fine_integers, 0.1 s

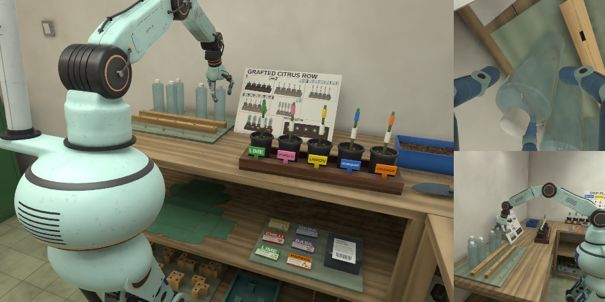R 737 3 149, 35 0 -94, -47 86 -18, 72, tips 0 -44 147, 38 22 147, -38 22 146. Base. Camera -596 -547 474, 86 33 -39, 36 -93 2
73698,296,14859,-7265,26978,-1352,7189,0,-4402,14668,3779,2197,14656,-3803,2232,14625,0,0,0

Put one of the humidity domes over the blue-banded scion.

73682,342,14901,-7262,26972,-1354,6668,0,-3902,14669,3379,1897,14656,-3403,1932,14625,1,-1,0
